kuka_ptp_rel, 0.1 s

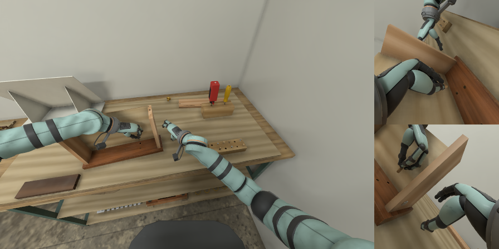R joints 33 8 -39 94 15 -42 31, 524 92 94, 47 38 -80, 62 51 60, 62, tips 12 2 105, 18 76 105, 4 77 105. L joints 56 76 -64 107 103 -39 -23, 489 233 105, 22 0 -98, -39 92 -8, 0, tips 13 -34 104, 18 -44 105, 3 -46 106. Torso joints 291. Base. Head 0 42. Camera 117 2 580, 69 0 -73, 0 -100 0

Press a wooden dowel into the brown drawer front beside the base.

R: GRIP(61.7)
L: PTP_REL {A1 -0.73, A2 -0.97, A3 0.08, A4 -1.54, A5 0.27, A6 0.28, A7 -1.82}
